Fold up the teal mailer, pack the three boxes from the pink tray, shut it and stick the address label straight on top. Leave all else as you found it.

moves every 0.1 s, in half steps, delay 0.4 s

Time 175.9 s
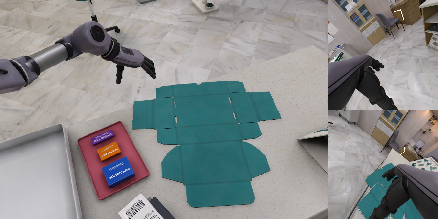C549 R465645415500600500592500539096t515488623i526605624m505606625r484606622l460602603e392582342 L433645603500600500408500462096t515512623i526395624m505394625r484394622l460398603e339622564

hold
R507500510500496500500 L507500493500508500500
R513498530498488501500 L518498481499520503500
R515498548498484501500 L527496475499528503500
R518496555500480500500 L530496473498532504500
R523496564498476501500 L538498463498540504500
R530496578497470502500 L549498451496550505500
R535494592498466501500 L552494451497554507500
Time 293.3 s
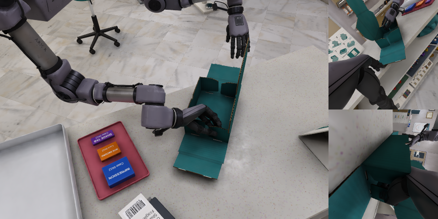C549 R531673372578549460544502590000t512540623i521552625m505552625r489552621l471549610e411644402 L563669481500600500489500599096t515513623i526394624m505394625r484394622l460398603e483623510

R493514504498500494500t506521491i499489495m500494497
R495514503496500491500t505518493i499490496m500495498r500498499
Rt505517494i499491497
Rt504515495i499492497m500496498 L497502502
Rt504514495i499493497
Rr500498499
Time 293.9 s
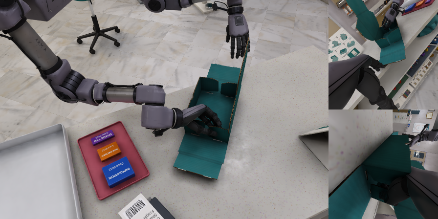C549 R531673372578548460544502590000t512539624i521552625m505552625r489552622l471549610e411644402 L563669481500600500489500599096t515513623i526394624m505394625r484394622l460398603e483623510

Rt504513495i500494497m500497498 L497506502498500501500
R495516503497498492500 L490522499487498499500
R495514503496498491500 L484542498476498497500
R493516504496498491500t503513496i500495498 L479552497472496497500
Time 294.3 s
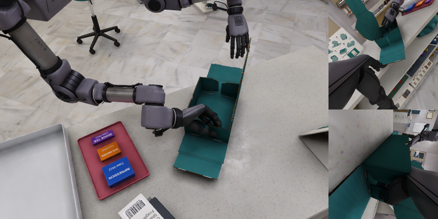C549 R531673372578548460545502590000t512539624i521552625m505552625r489552622l471549610e411644402 L563669481500600500489500599096t515512623i526394624m505394625r484394622l460398603e483623510

R495516503 L481550496471496496500
R495516503497500492500 L482548491471496496500
L481546489472496497500
L483532482477498498500
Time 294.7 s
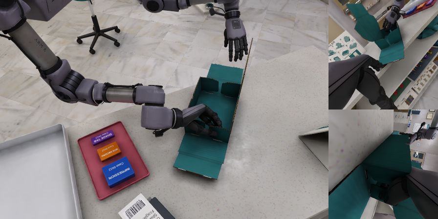C549 R531673372579546460544502590000t513539624i521552625m505552625r489552622l471549610e411644402 L560676480502599486488514598096t515512623i526394624m505394625r484394622l460398603e480625515

R495516503497498492500 L486520478483498497500
L491508482
Rt504512496i499494498 L494504494497500499500
hold
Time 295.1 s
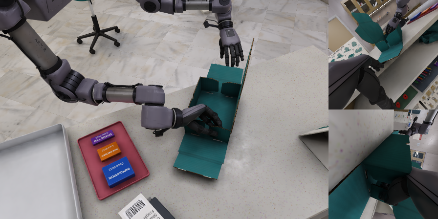C549 R532673372579546459545502589000t512539624i521552625m505553625r489552622l471549610e411644403 L557685476505594467486533593096t515512623i526394624m505394625r484394622l460398603e477627518

hold
Rt504515494i499492497m500496498 L494494494m500498500
Rt505525489i499487495m500493497r500497499 L491486489
Rt506530485i499484492m500492495r500496498 L488484486503502501500m500498499
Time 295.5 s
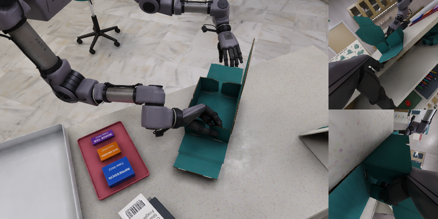C549 R532673372579546460544502590000t513539624i521552625m505553625r489552622l471549610e411644402 L557685474506593463486538592096t515512623i526395625m505395626r484394622l460398603e476628518

L487484484504502502500i500498499
L487480480506500501500
R491516501m500492496 L484474477506500501500m500497499
L484470477507500503500m500495499
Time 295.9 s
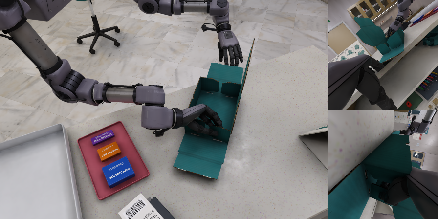C549 R532673372579546460544502590000t512540624i521552625m505552625r489552622l471549610e411644402 L557683473506593463486537592096t515513623i526395625m505395626r484394622l460398603e475629518

L484470477507500503500t500499501i500498500m500496500l500501500
L485468474
L483466468503504501500i500499500m500501500r500501500l500501501
L484464465500504500500t500499500i500500501m500503500r500502500
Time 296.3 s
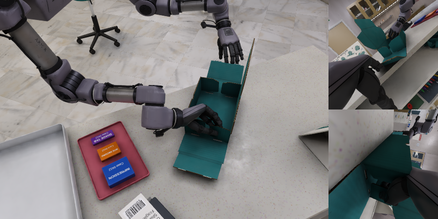C549 R532673372579546460544502590000t513540623i521552625m505552625r489552621l471549610e411644402 L555676470506594466484535592096t515513623i526397625m505395625r484394622l460398603e471631517

L484466462497504499500t500497501i500502500m500506500r500504500l500502501
L485470459496508501500
L487472456493512500500t500496501i500498499m500502500r500500499l500499500
L488474453492512498500i500498498m500503500r500502500l500501501
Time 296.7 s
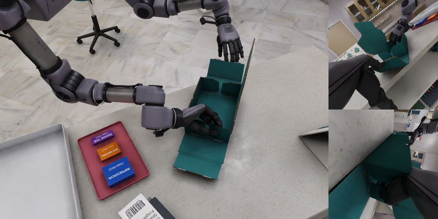C549 R532673372579546460544502590000t512540623i521552625m505552625r489552621l471549610e411644402 L553669463506594466485534593096t515511623i526397625m505394625r484395622l460399604e469633514

L487478451492512498500t500492502i501495499r500505500l501504502
L486482450493516500500t500483502i500501500m500505500
L487488451494518502500t500479502i500503501m500505501r500504500l501504502
L486490450496518501500t501474500i500509502m500507501
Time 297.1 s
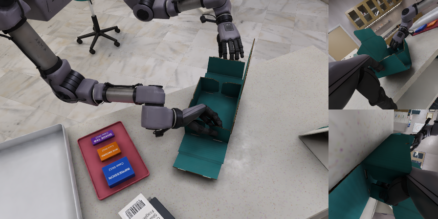C549 R532673372579546459545502589000t512540623i521552625m505552625r489552621l471549610e411644402 L551662454504592462492539592090t515507624i525405627m505399625r484398622l461400604e470632509

L484490451497518499500t501480498i500507500m500507500r500503500l501502501
L485494452498518501500t501485497i500507499m500506499r500503500l501503501
L486500454499518503500t501487495i500506498m500510499r500504500l501503501
L484502455500516500500t500498498i500501498m500506500r500503500
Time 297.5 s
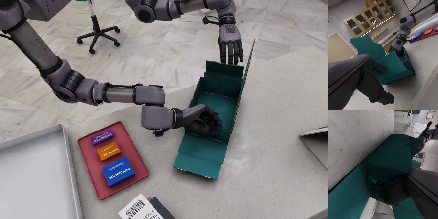C549 R532673372579546459545502589000t512540623i521552625m505552625r489552621l471549610e411644402 L548658443499590457503543590062t515484627i524410628m505406626r485404622l462405607e474630501

L483504456502516499500t499513501i500499498r501507500l501505501
L484508462503512501500t498525502i501493498m500498500
L486508468504510499500t499511501i500502498m500508500r501514500l503513501
L487510473504510499500t500506500i500498499m500505500r501508500l502507501
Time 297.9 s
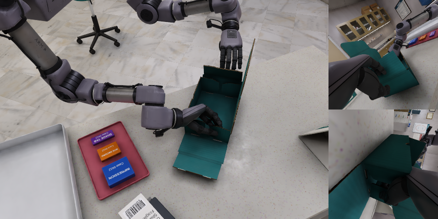C549 R532673372579546459545502589000t512540623i521552625m505552625r489552621l471549610e411644402 L546657434493590456513544589034t517467623i523421628m505415625r485407622l463408608e477627495

L488510474506508498500t500503500i500496500m500501500r500502500l500502500
L488512482509504499500i501492500
L491510489512502497500t500501500i501494500m500498500r500499500l500500499
L492508496514500496500i500498500r500501500l500501500
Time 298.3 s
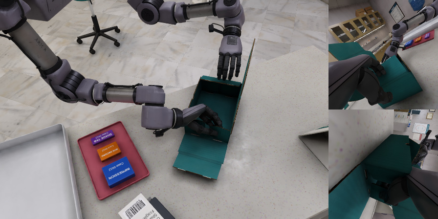C549 R532673372579546459545502589000t512540623i521552625m505552625r489552621l471549610e411644402 L544658426490591459522542588047t515485624i523424625m505421625r486420622l465420609e479623486

L492508496514500496500t500498500i500502501m500501501r500502500l500502500
L493514493512502497500t500497500i500502501m500500501r500502500
L493520490511504498500t500490499i500505500m500502500r500503500l501503500
L493526490509504499500t501480497i499510499m500504500r500503500
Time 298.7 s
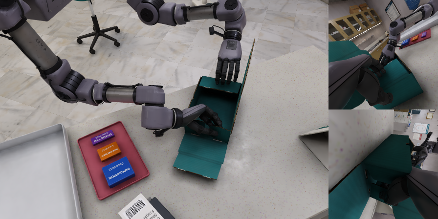C549 R532673372579546459545502589000t512540623i521552625m505552625r489552621l471549610e411644402 L543660423491593465525536590054t515488624i524417625m505420624r486418622l465419609e479621483

L492526491509504499500t501479496i499512498m500505499r500504500l501503500
L494522494511504498500t502480495i499512498m500507499r501506500l501506500
L494520494509502496500t500503501i500499500m500499500r500502500l500502500
L490522492509500496500t500500501i500500501m500498501r500503500l501504500
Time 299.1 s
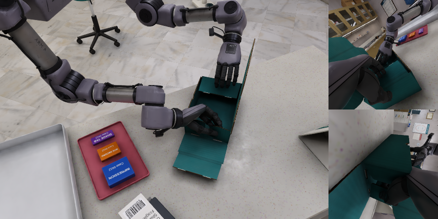C549 R532673372579546459545502589000t512540623i521552625m505552625r489552621l471549610e411644402 L542663421492596473528528592039t515477623i523423625m505423624r486422622l465422609e479620478

Rt506528486i499483492 L490524492511500498500t500498501m500498501r500503500
L493520497512500497500t500493499i500502500m500502500r500504500l501504500
L493520500512500497500t501490499i500503500r500503500
Lt501490498i500503500m500503500
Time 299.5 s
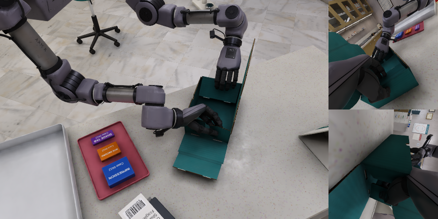C549 R532673372579546460544502590000t512540623i521552625m505552625r489552621l471549610e411644402 L542667421495598481530520593036t515477624i523427625m505424624r487426622l466426609e479618475

Lt501489498i500504500r500502499l500501500
Lt501489498i500504500m500503500l500502500
L493506497i500504499
Lt501493499i500502499m500501500
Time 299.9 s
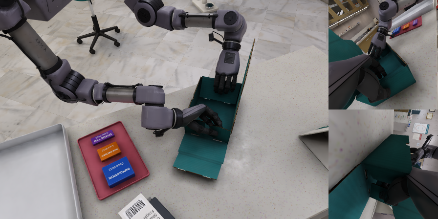C549 R532673372579546459545502590000t512540623i521552625m505552625r489552621l471549610e411644402 L542669421497599488530512595032t515475624i523429625m505426625r487430622l467430609e478618473

Lt501496499i500500499m500499500r500499500
Lt501498500i500499500
Lt501498500m500498500
Lt501499500r500499501
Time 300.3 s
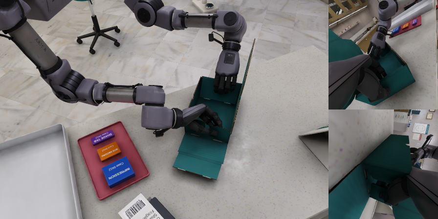C549 R532673372579546460544502590000t512540623i521552625m505552625r489552621l471549610e411644402 L542669421497599489530512595030t514474624i523430625m505429625r487431621l467431609e478618473

Li500500501
Lt500499500
L494514499502500496500t501489498i500503500m500502500r500502500
L493530500504502492500t502478494i499509498m500505499r500503499
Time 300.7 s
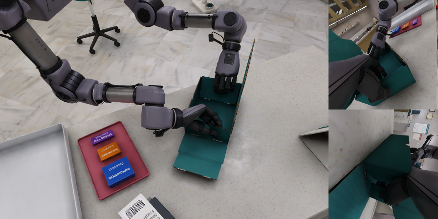C549 R532673372579546459545502590000t512540623i521552625m505552625r489552621l471549610e411644402 L542669421497599488530512595033t515476624i523429625m505427625r487430621l467431609e478617473

L490540499508506490500t503473492i499512497m500506499r500504499
L488544496507506488500t503474491i499511497m500506498r500504499l500501500
L487536492504504492500t503476492i499509498m500504499l500502500
L488528496501502497500i499511497m500503499r500502500
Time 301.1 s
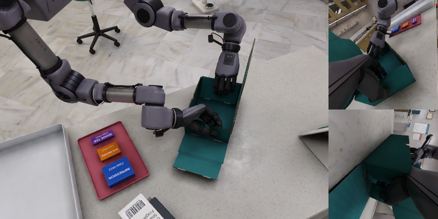C549 R532673372579546459545502590000t512540623i521552625m505552625r489552621l471549610e411644402 L542671421499599490531510595032t515475624i523430625m505428625r487430622l467431609e478618472

L488526501t503475491m500503500r500502500
L489526502497500502500t503474491i499512497r500502500l500501500
L491526504t503473490r500503499
L491526504497500502500
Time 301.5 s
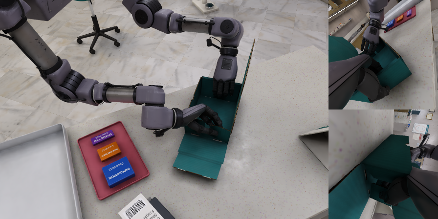C549 R532673372579546460544502590000t512540623i521552625m505552625r489552621l471549610e410644402 L543675422506600494534504594021t515470623i522434624m505433623r488434621l468433609e476618471

L490526507495500503500
L491526508492500506500
L493526507490500507500
L492526506490500507500i499515496m500505499r500503499
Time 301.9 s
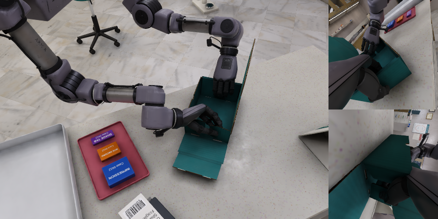C549 R532673372579546460544502590000t512540623i521552625m505552625r489552621l471549610e410644402 L543675422505599491535506594021t515469623i522433624m505433624r488434621l468434609e476619472

L491524504493500504500
L491524504497500502500
L489524502
hold
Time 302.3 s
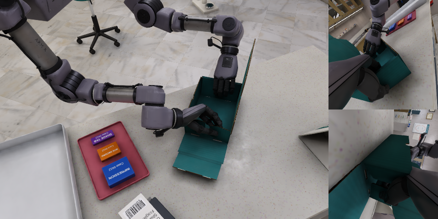C549 R532673372579546460544502590000t512540623i521552625m505552625r489552621l471549610e410644402 L543675423503599485535513593020t515467622i522432625m505432624r487433621l468434609e477619474

Rt507528487i499482492
hold
hold
L487526502497500492500
L485526503493500478500
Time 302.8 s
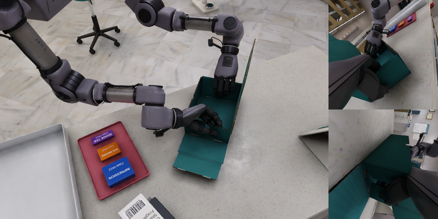C549 R532673372579546460544502590000t512540623i521552625m505552625r489552621l471549610e410644402 L543675423502598482535516592019t515466622i522432625m505432624r487432621l468434609e478619476

L483528504488500472500
L483530504489502469500
L482530502489502469500
L482530502489502469500
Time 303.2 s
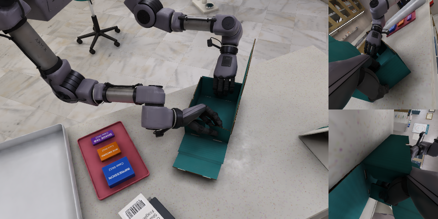C549 R532673372579545460544502590000t513540624i521552625m505552625r489552621l471549610e410644402 L543675423506598481536516592019t515466622i522432625m505432624r487433621l468434609e477621476

L483532504489502469500
L483532504488502467500
L485532503492502477500
L488532501498502489500
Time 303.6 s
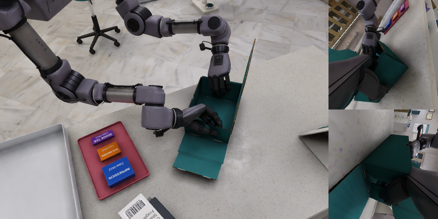C549 R532673372579545460544502590000t513540624i521552625m505552625r489552621l471549610e410644402 L543676423531590471541515590020t515466622i522431625m505432625r488434621l468434609e463631479

L488534501
L488536501
L490538499
L489540498
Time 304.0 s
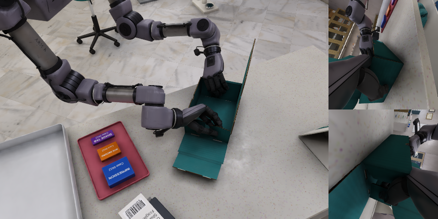C549 R532673372579545460544502590000t513540624i521552625m505552625r489552621l471549610e410644402 L542676423546582464544514589020t514466622i523430625m505432625r488435621l468434609e456635481

hold
hold
hold
hold
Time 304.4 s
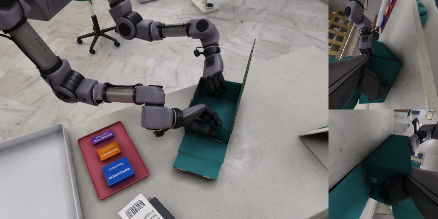C549 R532673372579545460544502590000t513540624i521552625m505552625r489552621l471549610e410644402 L543677423547581464544514589020t514466621i523430625m505432624r488435621l468434609e455636481

Rt506528486i499482490 L487536502508504504500
L487532502511504505500
L487530502511506505500
L487528502511506505500
L488524503511506505500
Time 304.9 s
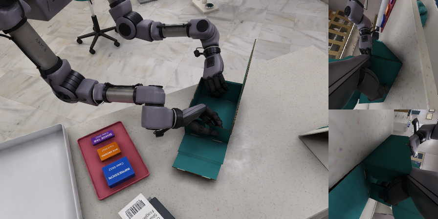C549 R532673372579545460544502590000t513540624i521552625m505552625r489552621l471549610e410644402 L543677423547581464544514589020t513466621i523429625m505432625r488435621l468434609e456636481

L488522503511506505500
L488520503512508504500
L488518503512508504500
hold
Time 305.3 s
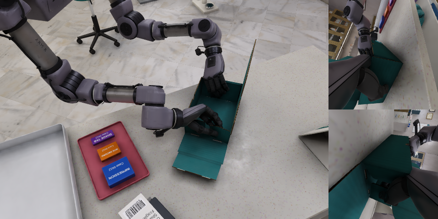C549 R532673372579545460544502590000t513540623i521552625m505552625r489552621l471549610e410644402 L543676423544583467546511588020t514466622i523429625m505432624r488435620l468434609e458634479

L487520506
hold
hold
L484524506492494498500
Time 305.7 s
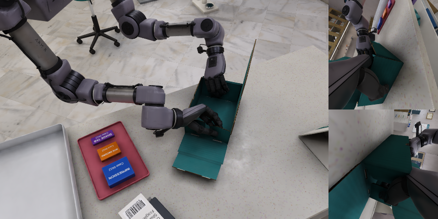C549 R532673372579545459545502589000t513540623i521552624m505552625r489552621l471549610e410644402 L543676423542586469549507587021t515466622i523429625m505433624r488436620l468434609e460633478

L484528506482488495500
L484530506486492497500
L486530504
L487532502501500502500
L487534502
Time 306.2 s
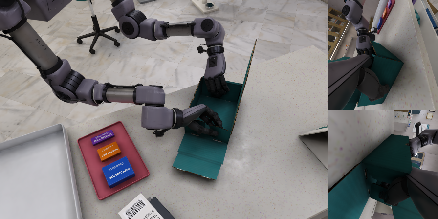C549 R532673372579545459545502590000t513540623i521552624m505552625r489552621l471549610e410644402 L543676423544583467546511588020t515466622i523429625m505432624r488436620l468434609e457635480

L487536502
L487538502
hold
L487538502
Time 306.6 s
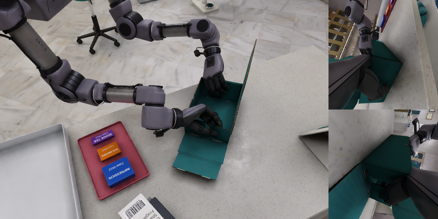C549 R532673372579545460544502590000t513540623i521552624m505552625r489552621l471549610e410644402 L543677423547581464544514589020t513466622i523430625m505432625r488435621l468434609e456636481

Rt505528487r500497499
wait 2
L487534502508504504500
L487532502511506505500
L488528503511506505500
L486526504511506505500
L488524503512506504500
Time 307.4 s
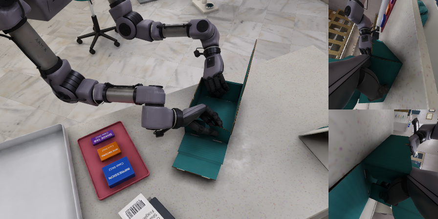C549 R532673372579545460544502590000t512540623i521552624m505552625r489552621l471549610e410644402 L543677423547580464544515589020t513466621i523429625m505432625r488434621l468434609e456636481

L488522503512506504500
L486520504511508505500
L487518506511506505500
L487518506
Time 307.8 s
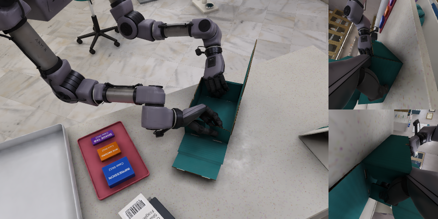C549 R532673372579545459545502589000t512540623i521552624m505552625r489552621l471549610e410644402 L543677423544583466546511588020t514466622i523429625m505432624r488435620l468434609e457635480

hold
hold
L489512505504502507500
L492506503506500513500
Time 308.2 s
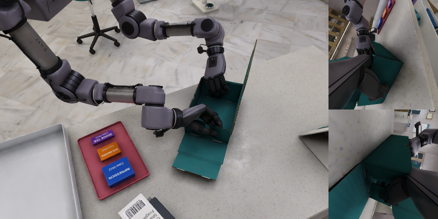C549 R532673372579545459545502589000t512540623i521552624m505552625r489552621l471549610e410644402 L543676423542586470549507587020t515466622i523429625m505432624r488436620l468434609e460633478

L494500499506496516500
L496494498506496516500
L497494495
L498496497
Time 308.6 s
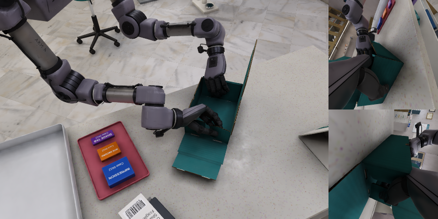C549 R532673372579545459545502589000t512540623i521552624m505552625r489552621l471549610e410644402 L543676423540587471548507587020t515466622i523430625m505433624r488436620l468434609e461632477

Lt502475490i499517495m500506499r500501500l501503500
hold
hold
Lt503475489m500503499r500501500
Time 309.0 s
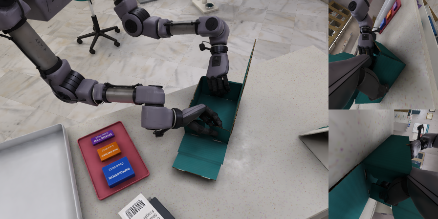C549 R532673372579545460544502590000t512540624i521552624m505552625r489551621l471549610e411644402 L543675423533591474546508589016t515465622i522433625m505434624r488436620l468434609e464630476

Li499513496
Li499512496
Lr500501500
Lt504478490i499511496
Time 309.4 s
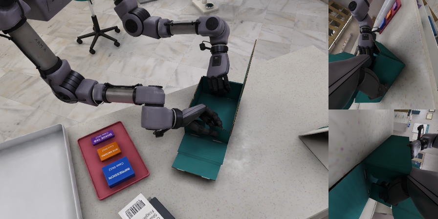C549 R532673372579545460544502590000t512540624i521552624m505552625r489551621l471549610e411644402 L543675423533591475546508589011t514463622i522437625m505438623r488437620l469437609e464630476

L493502493506498508500t502489496i500505499m500501500
L493506490516494516500t500501500i500499500m500499500r500499500
L496506486522492522500l500499500
L497508488526490524500r500498500
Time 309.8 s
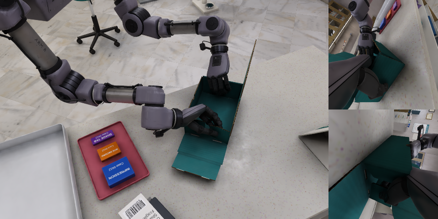C549 R532673372579545460544502590000t512540624i521552625m505552625r489551621l471549610e410644402 L543675423533591475546508589010t514462622i522437625m505438623r488438620l469437609e464630476

L498510489526490524500t500498499i500498500m500498500r500498500l500498500
L496512491526490524500t501499500i500498501m500497502r500497501l500500501
L496508493518492519500t501503501i500502501m500501502r500501501l501504500
Lr500502501l501505500
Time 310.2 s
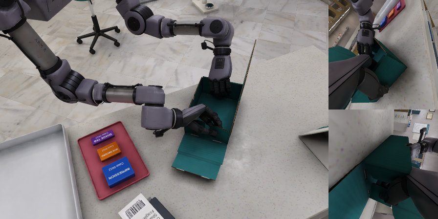C549 R532673372579545459545502589000t512540624i521552624m505552625r489551621l471549610e411644402 L543677422521597490540501592016t514468623i522437625m505437623r488437620l468436609e470624471

Li500505500m500504500r500504501l501507499
L495504503498500501500t501500500i499506500m500505500r500504500l501506500
L496504505494500502500m500505500r500505500l501505500
L497504507491500504500i499506500m500505500r500505500l501505500
